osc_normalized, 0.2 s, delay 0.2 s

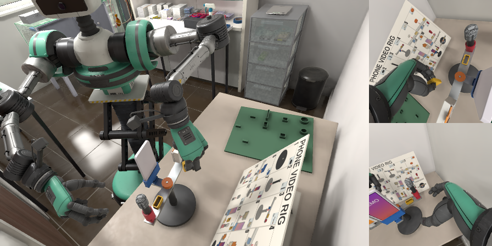R 610 164 212, -31 70 -64, 92 40 -1, 72, tips 14 3 124, 24 90 126, 6 91 125, -10 40 66, -21 39 60. L 503 393 225, -23 -9 -97, -79 -56 24, 7, tips 15 -36 124, 23 -58 125, 6 -58 125, -10 -42 56, -22 -42 51. Base. Camera 869 474 721, -72 -14 -68, -7 99 -12

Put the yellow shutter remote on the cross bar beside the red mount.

[0.000, 0.000, 0.000, 0.000, 0.000, 0.000, -0.51, 0.000, 0.000, 0.000, 0.000, 0.000, 0.000, 0.000, 0.000, 0.000, 0.000, 0.000, 0.000, 0.000, 0.000, 0.000, 0.119, -0.123, -0.024, 0.004, -0.009, 0.216, 1.00, 0.000, 0.000, 0.000, 0.000, 0.000, 0.000, 0.000, 0.000, 0.000, 0.000, 0.000, 0.000, 0.000, 0.000, 0.000, 0.000, 0.000, 0.000]
